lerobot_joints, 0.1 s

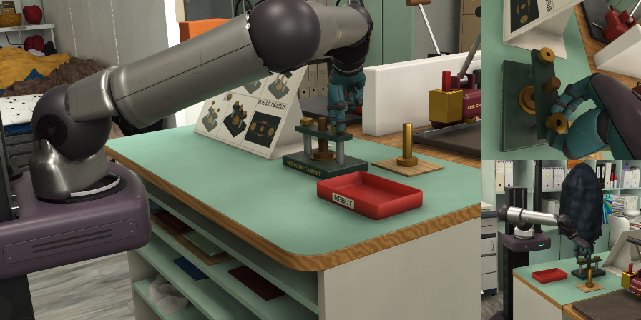R joints 41 71 85 83 -55 55 -27, 612 118 109, 0 -2 -100, 45 89 -2, 21, tips 15 28 124, 24 64 125, 6 65 125, -10 42 56, -22 42 51. Torso joints 621. Camera -53 -908 382, 38 89 -27, 91 -41 -7
{"j1.pos": 40.9, "j2.pos": 70.7, "j3.pos": 85.5, "j4.pos": 83.4, "j5.pos": -55.4, "j6.pos": 54.9, "j7.pos": -26.9, "grip.pos": 22, "thumb_x.pos": 15.1, "thumb_y.pos": 28.2, "thumb_z.pos": 124.2, "index_x.pos": 24.1, "index_y.pos": 63.9, "index_z.pos": 125.3, "middle_x.pos": 6.1, "middle_y.pos": 64.9, "middle_z.pos": 125.4, "ring_x.pos": -9.9, "ring_y.pos": 41.6, "ring_z.pos": 56.4, "little_x.pos": -21.8, "little_y.pos": 41.6, "little_z.pos": 51.2, "t1.pos": 621.0}

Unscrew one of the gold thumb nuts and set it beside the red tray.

{"j1.pos": 31.3, "j2.pos": 79.9, "j3.pos": 92.5, "j4.pos": 63.6, "j5.pos": -48.2, "j6.pos": 82.2, "j7.pos": -67.5, "grip.pos": 7, "thumb_x.pos": 16.7, "thumb_y.pos": 55.2, "thumb_z.pos": 114.4, "index_x.pos": 21.9, "index_y.pos": 51.6, "index_z.pos": 121.4, "middle_x.pos": 5.9, "middle_y.pos": 52.0, "middle_z.pos": 120.4, "ring_x.pos": -10.0, "ring_y.pos": 43.4, "ring_z.pos": 55.6, "little_x.pos": -21.0, "little_y.pos": 40.8, "little_z.pos": 52.0, "t1.pos": 621.2}
